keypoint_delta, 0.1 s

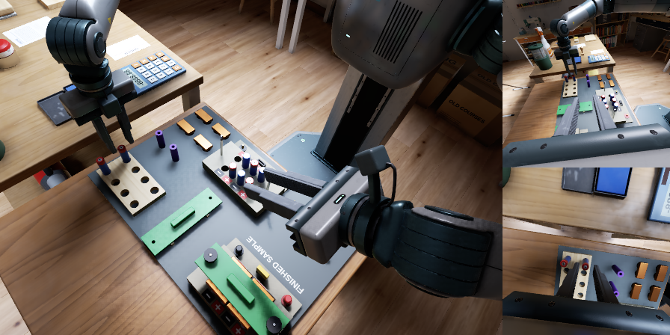R -263 570 453, 0 100 0, 71 0 71, 34. L 50 409 255, -59 54 60, 71 0 70, 34. Camera 662, 7 82 57, 100 -8 0

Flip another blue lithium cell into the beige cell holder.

R499517498500500500501500499 L500500500
